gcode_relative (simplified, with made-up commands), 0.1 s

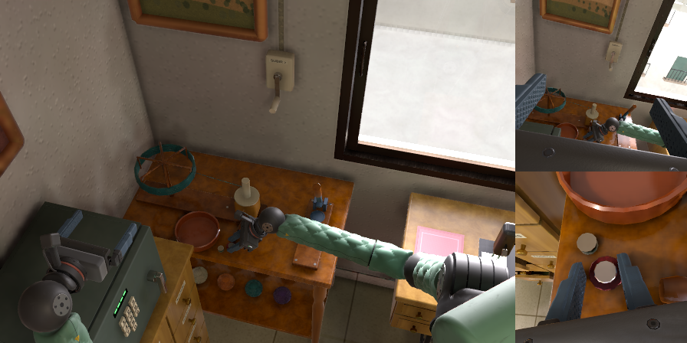R 757 -600 20, 67 14 -72, 21 -98 0, 34. L 823 -126 788, -3 -98 -17, -100 4 0, 110. Camera 326 418 1716, 19 -61 -77, -97 -26 -4

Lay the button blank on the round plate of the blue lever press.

T1 G91 G1 X-0.1 Y0.0 Z-0.1 A0.2 B-0.6 C0.0 S34.3
